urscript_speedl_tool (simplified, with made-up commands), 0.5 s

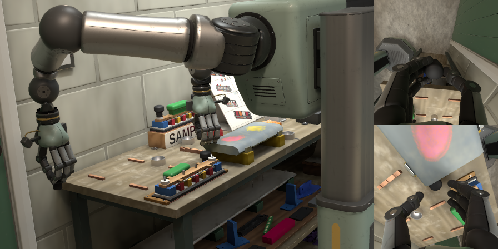R 27 492 1748, 0 100 0, 41 0 -91, 50, tips 0 -35 145, 23 33 147, 0 33 147, -23 33 147. L -381 465 1374, 0 100 1, -82 -1 57, 31, tips 0 22 145, 23 -15 145, 0 -26 147, -23 -13 144. Base. Camera 585, -2 25 97, 100 6 0

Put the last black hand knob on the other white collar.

right: speedl(in_tool([-0.008, 0.001, 0.053, 0.00, 0.00, -0.11]), a=5)
right: rq_move(154)
right: set_thumb([0.000, 0.000, 0.000])
right: set_index([0.000, 0.000, 0.000])
right: set_middle([0.000, 0.000, 0.000])
right: set_ring([0.000, 0.000, 0.000])
left: speedl(in_tool([0.000, 0.000, 0.000, 0.00, 0.00, 0.00]), a=5)
left: rq_move(222)
left: set_thumb([0.000, 0.000, 0.000])
left: set_index([0.000, 0.000, 0.000])
left: set_middle([0.000, 0.000, 0.000])
left: set_ring([0.000, 0.000, 0.000])
set_base([0.000, 0.000, 0.000])
